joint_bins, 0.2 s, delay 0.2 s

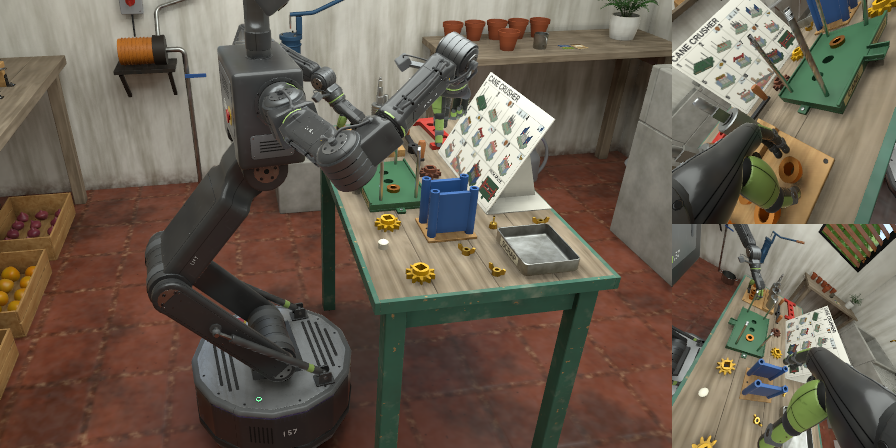R joints 107 86 -74 104 124 -93 -34, 347 -364 1117, -2 0 -100, 45 89 -1, 96, tips 15 -12 123, 24 105 124, 6 106 125, -10 41 66, -22 39 60. L joints 80 86 -104 132 63 -37 17, 351 262 839, -1 -1 -100, -79 61 0, 48, tips 15 -15 125, 24 -78 125, 7 -78 125, -10 -40 66, -21 -40 59. Torso joints 380. Base. Camera -231 -1501 1615, 25 83 -50, 96 -29 0

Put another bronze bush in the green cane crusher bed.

128 128 128 128 128 128 128 255 128 128 128 128 128 128 128 128 128 128 128 128 128 128 128 128 128 128 128 128 128 128 102 128 123 129 128 132 128 128 131 128 128 128 128 128 128 128 128 128 128 128
